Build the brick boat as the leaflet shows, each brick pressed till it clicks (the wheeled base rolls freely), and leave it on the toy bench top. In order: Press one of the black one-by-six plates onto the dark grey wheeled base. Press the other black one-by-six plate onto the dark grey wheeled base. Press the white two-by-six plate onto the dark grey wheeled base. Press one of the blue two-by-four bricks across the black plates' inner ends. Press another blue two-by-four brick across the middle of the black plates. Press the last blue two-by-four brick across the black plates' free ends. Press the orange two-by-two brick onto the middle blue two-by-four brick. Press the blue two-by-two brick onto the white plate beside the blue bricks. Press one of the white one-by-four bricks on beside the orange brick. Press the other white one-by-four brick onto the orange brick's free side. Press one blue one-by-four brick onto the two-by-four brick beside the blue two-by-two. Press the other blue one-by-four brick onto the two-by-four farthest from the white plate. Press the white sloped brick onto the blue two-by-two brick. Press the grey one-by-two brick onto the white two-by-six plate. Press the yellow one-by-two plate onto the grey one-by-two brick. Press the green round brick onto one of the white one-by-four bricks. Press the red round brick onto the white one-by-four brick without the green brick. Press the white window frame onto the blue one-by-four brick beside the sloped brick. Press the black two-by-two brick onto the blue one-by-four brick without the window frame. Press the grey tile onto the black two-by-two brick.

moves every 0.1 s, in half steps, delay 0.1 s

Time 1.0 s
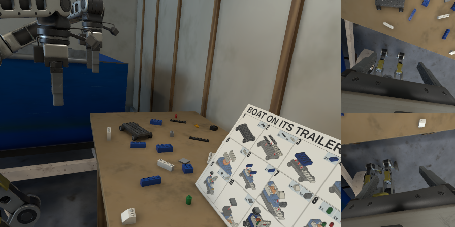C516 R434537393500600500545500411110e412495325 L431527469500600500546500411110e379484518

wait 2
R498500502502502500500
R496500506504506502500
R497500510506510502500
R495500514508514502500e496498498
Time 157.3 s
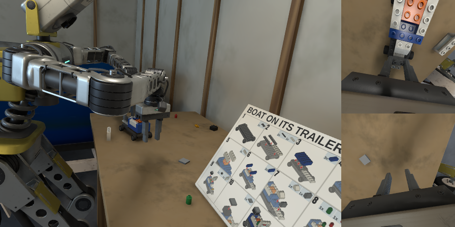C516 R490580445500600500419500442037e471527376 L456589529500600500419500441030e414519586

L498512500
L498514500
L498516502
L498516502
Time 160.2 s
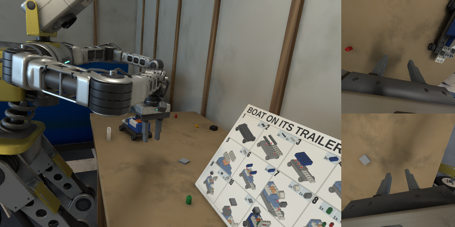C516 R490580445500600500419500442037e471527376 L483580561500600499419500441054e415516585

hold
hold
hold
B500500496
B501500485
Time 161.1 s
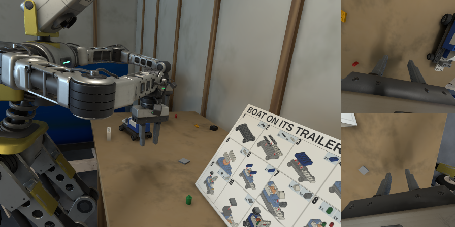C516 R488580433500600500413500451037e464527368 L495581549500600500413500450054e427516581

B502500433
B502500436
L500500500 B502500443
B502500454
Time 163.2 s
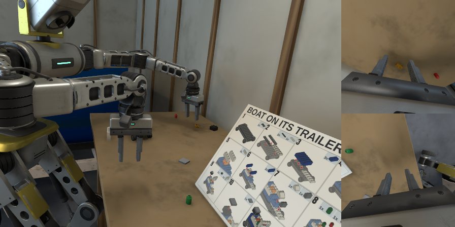C516 R478580405500600500403500477037e434527348 L537589552511599508444500583054e462521563

L531518548504550492500
L520514529502532494500
L511510513500516498500
L506506506500508500500
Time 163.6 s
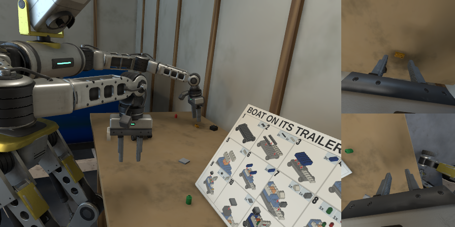C516 R478580405500600500403500477037e434527348 L543593561518598505475500597054e463525562

hold
hold
L500500500
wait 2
L500514502
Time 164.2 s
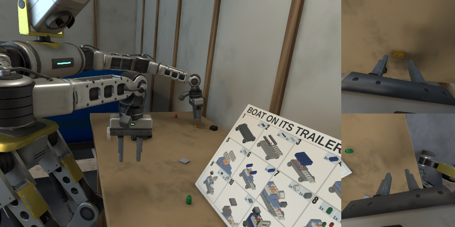C516 R478580405500600500403500477037e434527348 L544594562518598504477500597054e463525561

L500528504502498498500
L500534502
L500534500
L502524500
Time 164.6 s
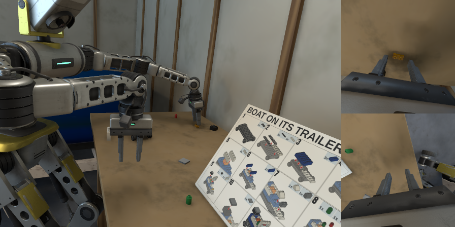C516 R478580405500600500403500477037e434527348 L543599562519598505476499597054e463528560

L500514500
hold
L500502500
L500502500500500500460
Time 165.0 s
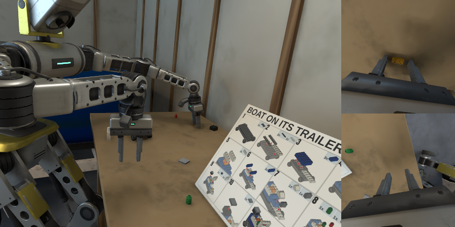C516 R478580405500600500403500477037e434527348 L544602562519598505476500597054e464529560

L500500500500500500460
L500500500500500500460
L500500500500500500490
L500500500500500500490
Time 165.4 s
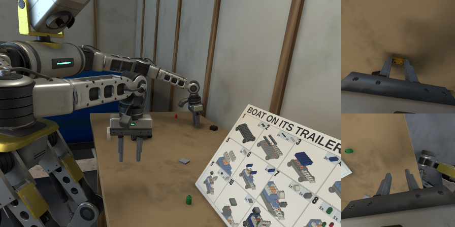C516 R478580405500600500403500477037e434527348 L544602562519598505476499597031e464529560

L500500498500500500490
hold
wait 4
L491480490500494500500
L479462475500488500500
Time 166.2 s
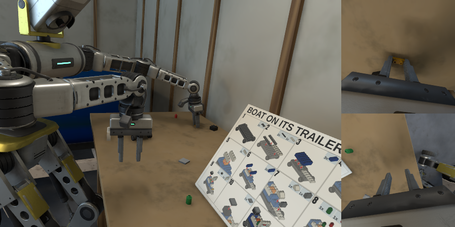C516 R478580405500600500403500477037e434527348 L544602562519598505476499597031e464529560

L459454450500476500500e474460534
L442456429498464500500
L431458416498458502500
L429462412500456502500
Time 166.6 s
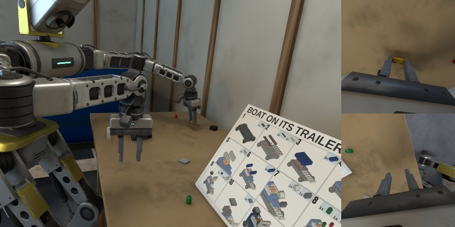C516 R478580405500600500403500477037e434527348 L535593552518598508459500591031e458522567

L427464410500456502500
L427466410498456500500
L427470408498454500500
L424472406500454502500e521486481
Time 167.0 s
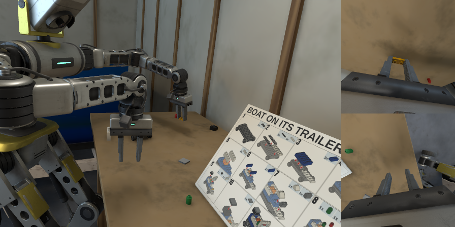C516 R478580405500600500403500477037e434527348 L519585532515598513432501573031e455519569

L424474406500454502500e527482474
L424476406500454502500e534484464
L424478406500454502500e540488456
L424478404498454502500e541486450
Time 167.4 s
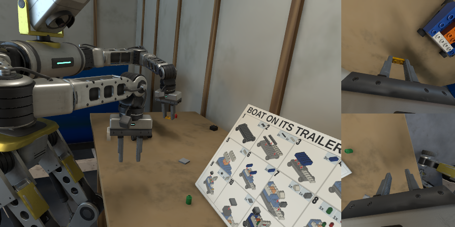C516 R478581405500600500403500477037e434527348 L502579512509598518411500545031e460515564

L424482404498454502500
L427488408500454500500
L435494418500460500500
L446500433498466502500
